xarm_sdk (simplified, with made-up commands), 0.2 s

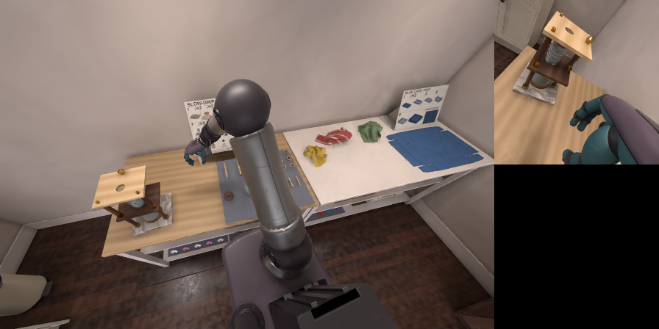R 538 198 301, 0 2 -100, 31 95 2, 35, tips 15 22 124, 23 72 126, 6 72 125, -10 40 66, -21 39 60. Base. Camera 13 131 919, 57 -19 -80, -32 -95 0
arm.set_servo_cartesian([538.4, 198.4, 301.5, 178.7, -0.4, 161.8])
arm.set_gripper_position(313)
arm.move_thumb(14.5, 21.7, 124.4)
arm.move_index(23.3, 71.7, 125.5)
arm.move_middle(6.1, 72.4, 125.0)
arm.move_ring(-9.9, 40.0, 66.2)
arm.move_little(-21.0, 38.9, 59.6)
base.move(0.0, 0.0, 0.0)

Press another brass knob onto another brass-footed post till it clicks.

arm.set_servo_cartesian([533.0, 131.9, 275.2, 179.3, -0.5, 159.0])
arm.set_gripper_position(316)
arm.move_thumb(14.7, 21.8, 124.4)
arm.move_index(23.3, 71.8, 125.5)
arm.move_middle(6.1, 72.5, 125.0)
arm.move_ring(-9.9, 40.0, 65.9)
arm.move_little(-21.3, 39.4, 59.3)
base.move(-0.1, 0.2, 0.0)
